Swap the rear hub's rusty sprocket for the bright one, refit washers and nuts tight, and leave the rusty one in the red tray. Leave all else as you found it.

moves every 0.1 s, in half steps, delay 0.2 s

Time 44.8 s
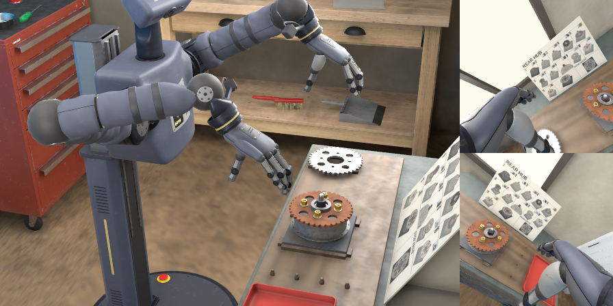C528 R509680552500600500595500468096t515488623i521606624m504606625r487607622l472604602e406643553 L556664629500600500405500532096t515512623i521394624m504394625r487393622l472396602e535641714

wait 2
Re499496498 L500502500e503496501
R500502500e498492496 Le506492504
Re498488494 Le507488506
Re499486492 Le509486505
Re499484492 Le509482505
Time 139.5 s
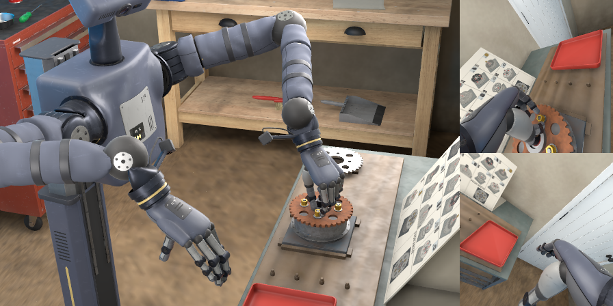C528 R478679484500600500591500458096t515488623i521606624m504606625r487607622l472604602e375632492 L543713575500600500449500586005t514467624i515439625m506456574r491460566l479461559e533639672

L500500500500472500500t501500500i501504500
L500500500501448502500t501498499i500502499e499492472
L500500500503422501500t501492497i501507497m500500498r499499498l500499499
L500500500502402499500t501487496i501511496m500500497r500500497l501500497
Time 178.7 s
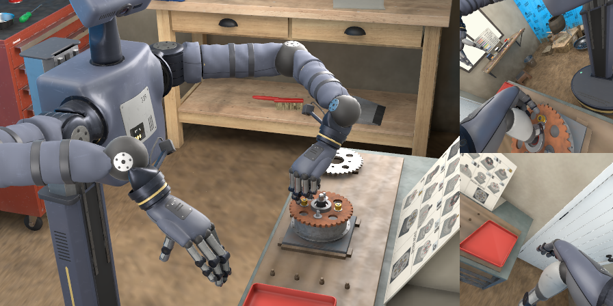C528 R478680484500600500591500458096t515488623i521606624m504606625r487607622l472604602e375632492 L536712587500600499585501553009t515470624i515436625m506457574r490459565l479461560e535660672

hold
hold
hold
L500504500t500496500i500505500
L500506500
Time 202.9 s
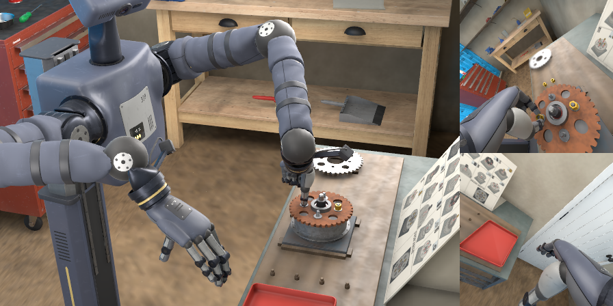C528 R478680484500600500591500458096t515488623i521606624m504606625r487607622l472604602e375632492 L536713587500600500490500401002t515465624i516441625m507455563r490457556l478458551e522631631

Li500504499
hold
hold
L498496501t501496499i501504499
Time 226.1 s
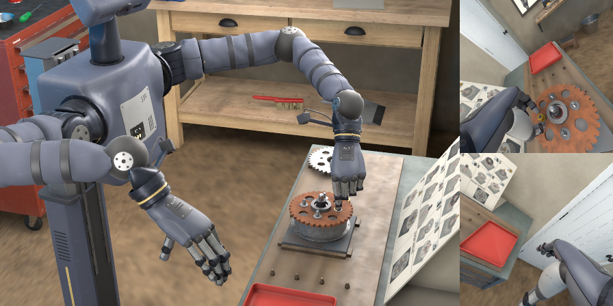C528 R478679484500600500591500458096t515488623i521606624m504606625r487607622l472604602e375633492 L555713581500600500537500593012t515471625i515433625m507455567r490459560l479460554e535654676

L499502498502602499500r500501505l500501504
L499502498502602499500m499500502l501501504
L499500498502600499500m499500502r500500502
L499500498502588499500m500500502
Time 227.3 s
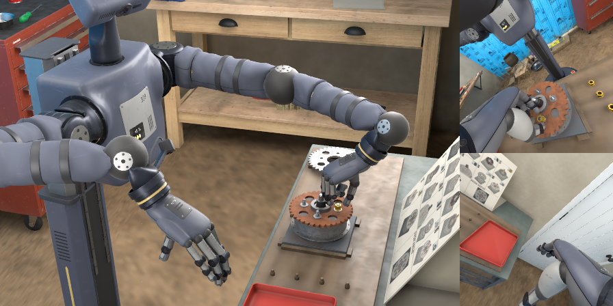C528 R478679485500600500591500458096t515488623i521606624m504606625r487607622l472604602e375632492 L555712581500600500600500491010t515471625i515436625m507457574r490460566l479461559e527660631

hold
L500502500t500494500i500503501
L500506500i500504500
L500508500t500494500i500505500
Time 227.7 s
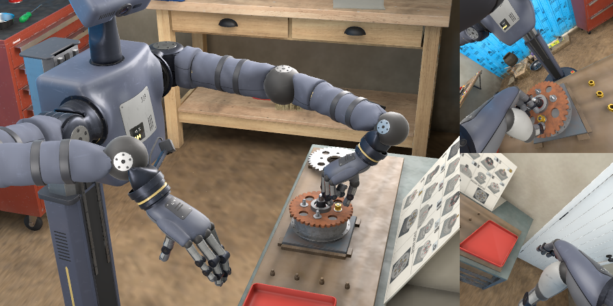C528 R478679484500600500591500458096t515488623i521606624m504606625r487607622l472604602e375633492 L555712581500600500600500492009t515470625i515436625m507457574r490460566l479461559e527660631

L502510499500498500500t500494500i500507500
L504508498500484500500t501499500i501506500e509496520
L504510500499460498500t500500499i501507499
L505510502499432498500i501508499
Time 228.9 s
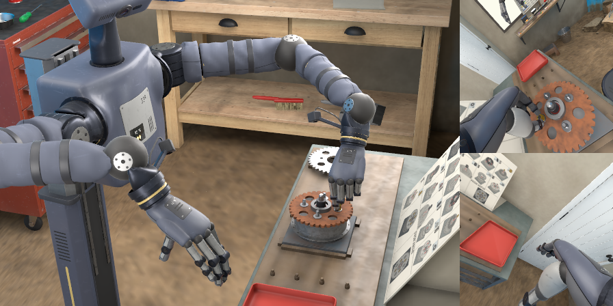C528 R478680485500600500591500458096t515488623i521606624m504606625r487607622l472604602e375633493 L555713581500600502521498598000t514464625i517441626m507457569r490460562l479461555e535652676

L499502503498432501500e488426503
L501500502498438501500t503485495m500500497r500499497l500500498
L501500502497448499500e489450485
L500500500497470499500
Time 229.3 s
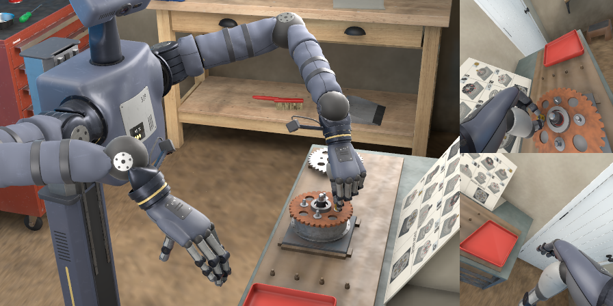C528 R478680484500600500591500458096t515488623i521606624m504606625r487607622l472604602e375633492 L555713581500600500466500594000t514464625i516442626m507456566r491459558l479461553e532638677

Lm500499498r499499499l500499499
hold
hold
L500498500t502489497i502512496r500499499
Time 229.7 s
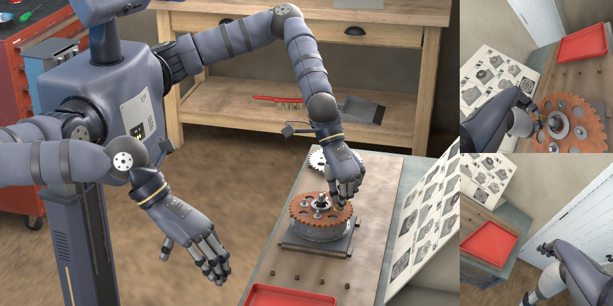C528 R478679484500600500591500458096t515488623i521606624m504606625r487607622l472604602e375633492 L555713581500600499458501591001t515464625i516442626m507455564r490458557l479460552e531635676

L500494500502504499500t500497499i500504499r501500500
L500494500502524499500t500501500i500499500m500500501
L500496500500546500500t500502500i500498500r500501500
L501500502499560503500t500503500i500497500e514576518
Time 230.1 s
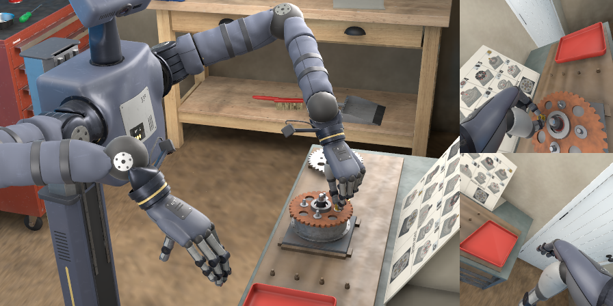C528 R478680484500600500591500458096t515488623i521606624m504606625r487607622l472604602e375633492 L555713581501600501469500595003t515466625i516441626m507455564r491458557l479460552e532636677

L501502502501568502500t500504500i499495500r499500501l500501501
L501502502500574500500t500505499i499495499m500502504r500501502l501502502
L499500498499584498500i499497499m500501503r500501506l500501505
L499500498500592500500t501501500m500502505r500501504l500500504e506538437
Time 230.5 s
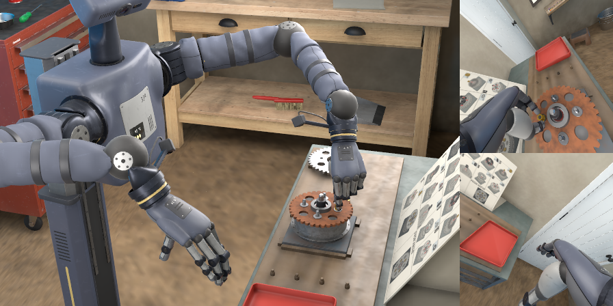C528 R478679485500600500591500458096t515488623i521606624m504606625r487607622l472604602e375633492 L555713581500600500521500598009t515470624i515436626m507457566r490460558l479461553e534651678

L499500498500598500500i500501500m500502504r500500503l500500503
L500500500500600500500i500501500r500500502l500500502
L500502500502602499500m499500502r500500502
L500500500502600499500m499499502r500500502l500500502e476502376
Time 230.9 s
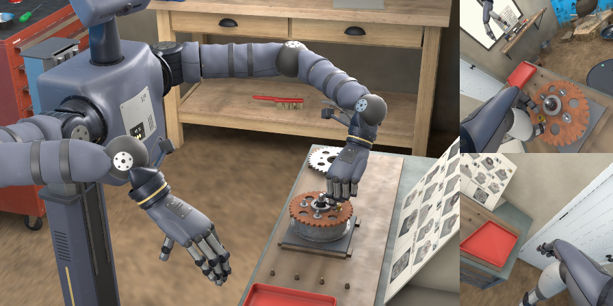C528 R478679484500600500591500458096t515488623i521606624m504606625r487607622l472604602e375632492 L555713581500600500575500566009t515471625i515436625m507459571r490460563l478461557e535659661

L500500500502588499500r500500502
L500498500501572497500r500500502l501500502
L501500502503552497500m500499502
L502500504504534498500
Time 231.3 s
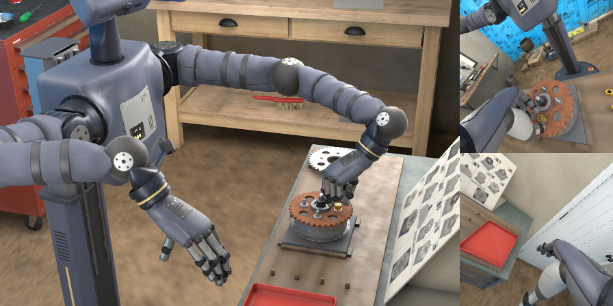C528 R478680484500600500591500458096t515488623i521606624m504606625r487607622l472604602e375632492 L555712581499600498600501507008t515470625i515437625m506458572r490460565l478461559e530659637

L502502504504516498500i500499500
Lm500499501
hold
hold
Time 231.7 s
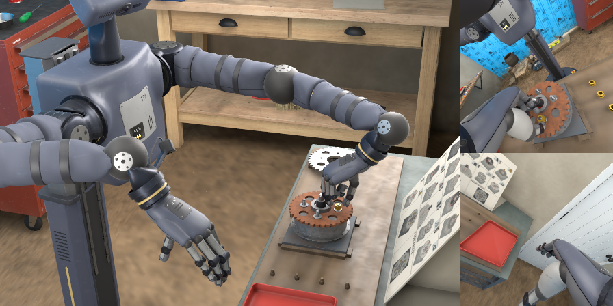C528 R478680484500600500591500458096t515488623i521606624m504606625r487607622l472604602e375632492 L555712581500600500600500492009t515470625i515436625m506457574r490460566l479461560e527659631

L500504500t499494500i500504501
L500508500i500504500
L503508501499498498500t500494500i501505500
L504510500499494498500t500498500i501507500
L504510500500472500500t500499499i501506500
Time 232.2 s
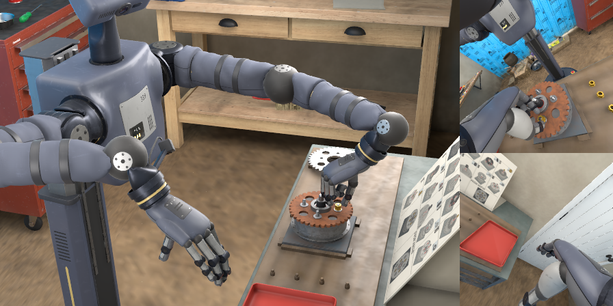C528 R478679485500600500591500458096t515488623i521606624m504606625r487607622l472604602e375632492 L554712581500600500600500492005t515467625i515438626m506457574r490460566l479461560e527659631

L504510500500446500500i501508499e529500573
L504512500499420498500i501508499e537496608
L503504503499402498500t501493499i501507498e536494630
L503500503497392499500t502488497i502512495m500500497r500499498l500500498
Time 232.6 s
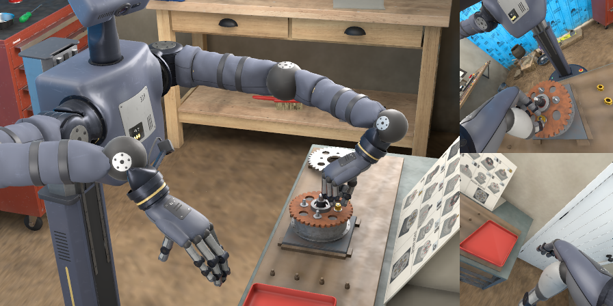C528 R478680484500600500591500458096t515488623i521606624m504606625r487607622l472604602e375633492 L555714581501600501596499528003t514467625i516442627m506457574r490460566l479461560e532659644

L501500502497390499500t502487497i502514495r500500497l500500497
L502498504497392499500t502488496i502515494m500500497e503476614
L502498504496396500500t502487496i502516494m500500497r500500497l501500497e496458593
L501498502496408500500t502487496i503518494m500500497r500500497e492442562
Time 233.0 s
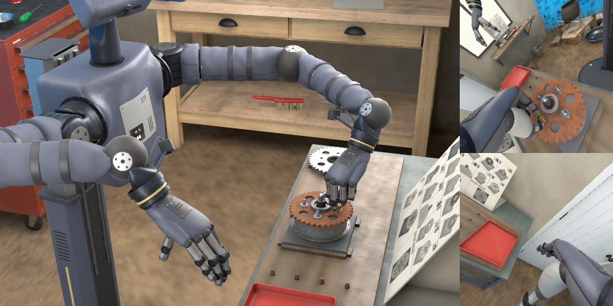C528 R478679484500600500591500458096t515488623i521606624m504606625r487607622l472604602e375633492 L555714581501600502547498588001t514464624i516441626m506456572r490460563l479461557e535656670

L500498500496422502500t502485495m500500497l501499498
L500498500498430501500i503518493m500500497r500500497l500499498e488428512
L498498501498436501500
L498498501497440499500m500500497r500499497l500500498
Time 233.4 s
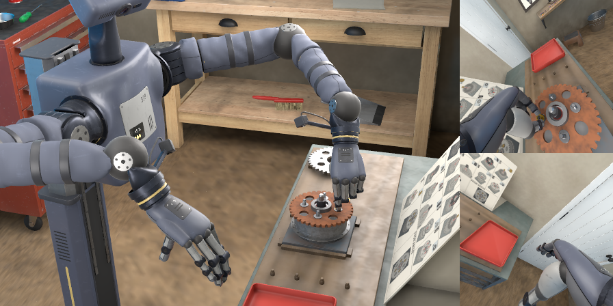C528 R478680484500600500591500458096t515488623i521606624m504606625r487607622l472604602e375633492 L555714581500600501494499600001t515465625i516442626m506456568r491460561l479461555e533643678

L498498501497456499500
L498498501500480500500m500500497r499499498l500499498
L500498500500494500500e501502497
L500498500t502486495i503516494m500499498r499499499
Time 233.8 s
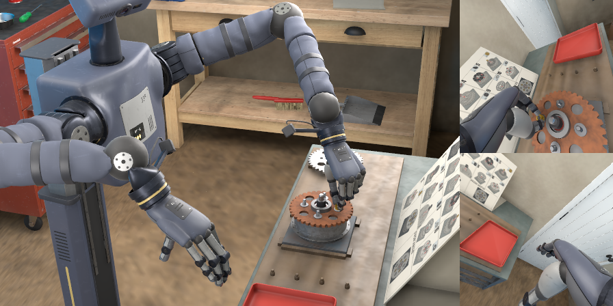C528 R478680484500600500591500458096t515488623i521606624m504606625r487607622l472604602e375633492 L555714581501600500459501591001t515465625i516442626m506456565r491459558l479460553e531633675

Lt501490497i502511496m500499498l500499499
Lt501493498i502509497m500499500r500498500l500499500
Lt500496499i500505499r500499500
L498494501t500499500i500501500m500501501r500501500l500501500
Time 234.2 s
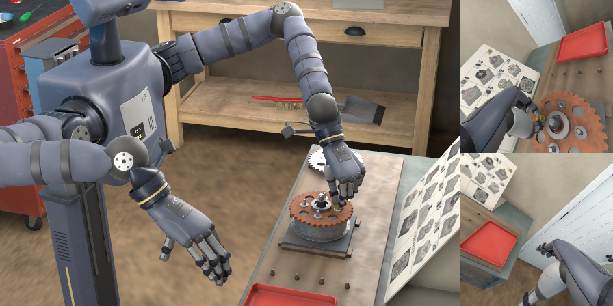C528 R478680484500600500591500458096t515488623i521606624m504606625r487607622l472604602e375633492 L555714581501600500458501591003t515466625i516442626m506455563r490457557l478458551e531634676

L498492501501514502500t500501500i499499500
L500496500501536502500t500502500i500498499r500501500e510548519
L500500500500556500500t500504500i499497499e515582526
L501502502500566500500t500506500i499494500m500500502r500500502l501500501
L503500501500570500500t501503500l501502503
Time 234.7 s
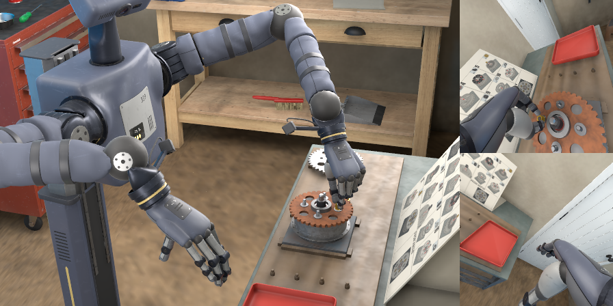C528 R478680484500600500591500458096t515488623i521606624m504606625r487607622l472604602e375633492 L555713581500600500474500597004t514467625i516440626m506456564r490459557l478459551e533643679

L500500500500576500500i500498500m500501507r500501506l501501505
L499500498500588500500m500500505r500501504
L500502500500596500500m500500504l500500502e506536426
L500502500500600500500m500499503r500500502l500500502
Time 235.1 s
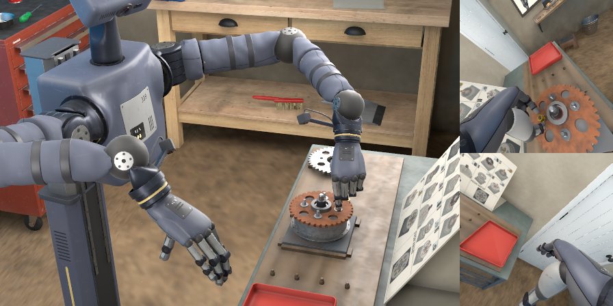C528 R478679484500600500591500458096t515488623i521606624m504606625r487607622l472604602e375633492 L555713581500600500537500593010t515471625i515436626m507457570r490460562l479461556e535656673

L500500500499602498500r500500502
L499500498501602497500r500500502e483504377
L499500498502594499500m500500502r500500502l500500502
L500500500504582498500r500500502
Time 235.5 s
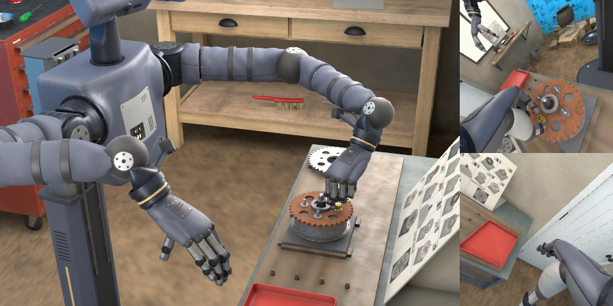C528 R478679484500600500591500458096t515488623i521606624m504606625r487607622l472604602e375632492 L555713581500600499591500542010t515471625i515436626m507456572r490460564l478461558e534660651

L501500502504562498500
L502500504503542497500i500498500l501500501
L502500506503524497500
Li500497500
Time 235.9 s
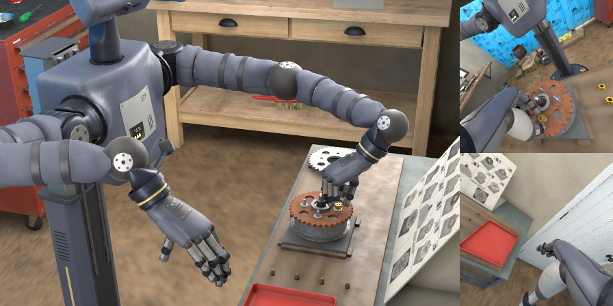C528 R478680484500600500591500458096t515488623i521606624m504606625r487607622l472604602e375632492 L555713580499600499600501496009t515471625i515438625m507456574r490460566l478461559e528660633

Li499496501
L500502500
L499502498
L499504498t500494499i500504500
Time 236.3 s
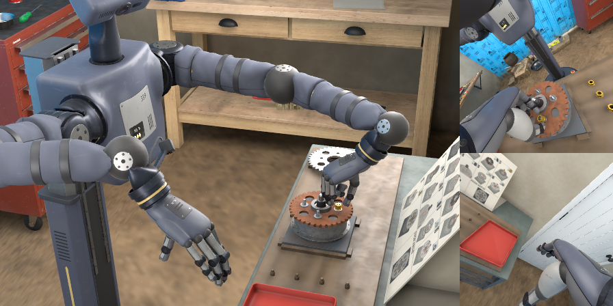C528 R478679484500600500591500458096t515488623i521606624m504606625r487607622l472604602e375632492 L555712581500600500600500492010t515471625i515437625m507456574r490460566l479461560e527660631

L500508500
Lt500494500i501505500
Lt500501500i501505500
L504510500500484500500i501506500
L504510500499458498500i501507500e525500554
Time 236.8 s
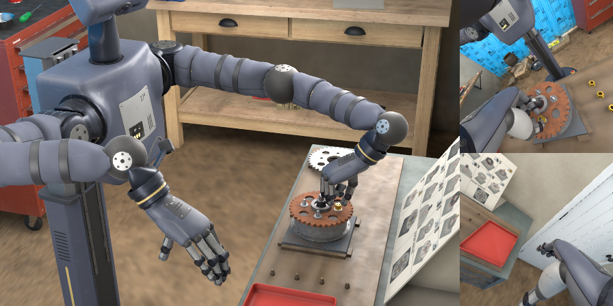C528 R478679484500600500591500458096t515488623i521606624m504606625r487607622l472604602e375632492 L554712581500600500600500492005t515467625i516439626m507456574r490460566l479461560e527660631

Re503500501 L504510500499432498500i501507500e534498590
L505506502499410498500t500497500i500503499e538498616
L503504503500396500500t500492498i501510496m500501499r500500499l500500499
L503498503497390499500t501486496i502515493m500500497r500500497l500500497
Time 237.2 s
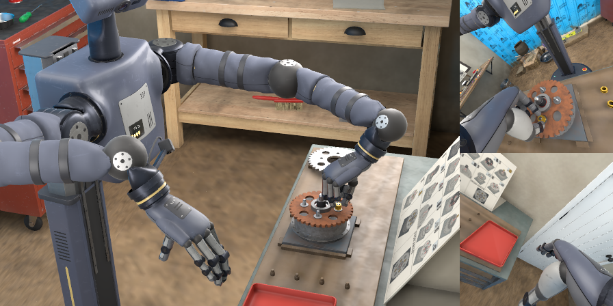C528 R478680484500600500591500458096t515488623i521606624m504606625r487607622l472604602e375633492 L555714581501600501596499527005t515469624i516442627m507456574r490460566l479461560e533660648

L502498504497390499500t502486495i503517493e509480624
Re500496500 L503496503497390499500t503487496m500500497r500500497l501500497e499460605
L503496501496398500500m500500497r500500497l501499498e493444577
L501496502496414500500m500500497l501499498
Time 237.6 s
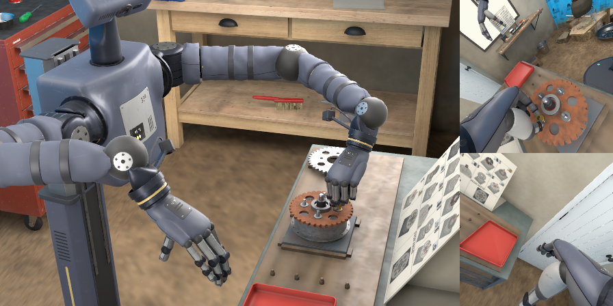C528 R478679484500600500591500458096t515488623i521606624m504606625r487607622l472604602e375632492 L555714581501600502547498588001t513466624i516443626m507456571r490460563l479461557e535655672

L501496502497428499500m500500497r500500497l500500498
L501496502497434499500e488428503
L499496503497438499500m500500497r500499497l500500498
L499496503498446501500e489448489
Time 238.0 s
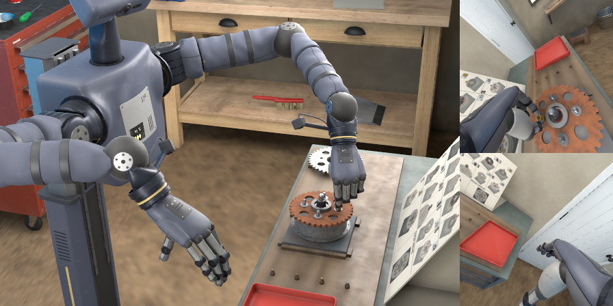C528 R478680484500600500591500458096t515488623i521606624m504606625r487607622l472604602e375632492 L555714581500600501482499598001t514466624i516443626m507456568r490460560l479460554e533642678

L501496502498468501500
Lt505488496i503515494m500500497r500499498l500499498
L498496501
hold
